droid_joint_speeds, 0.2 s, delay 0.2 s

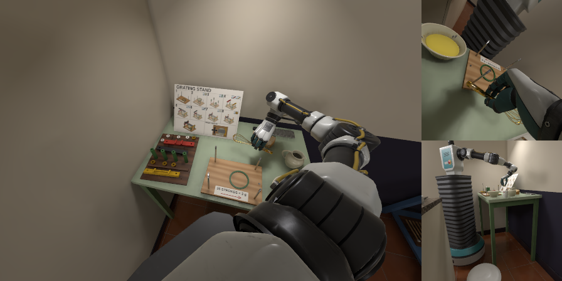R joints -3 74 79 114 -102 -120, 272 -519 980, 5 12 -99, -33 94 10, 8, tips 15 32 125, 22 54 126, 3 56 126, -13 53 121, -28 50 110. Torso joints 449. Base. Head -36 49. Camera 53 -53 1548, 53 -38 -75, -59 -81 0

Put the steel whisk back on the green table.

[-0.19, -0.18, 0.18, -0.58, 0.15, -0.52, 1.00, 0.000, 0.000, 0.000, 0.000, 0.000, 0.000, 0.000, 0.000, 0.000, 0.000, 0.000, 0.000, 0.000, 0.000, 0.000, 0.000, 0.000, 0.000, 0.00, 0.00, 0.00]
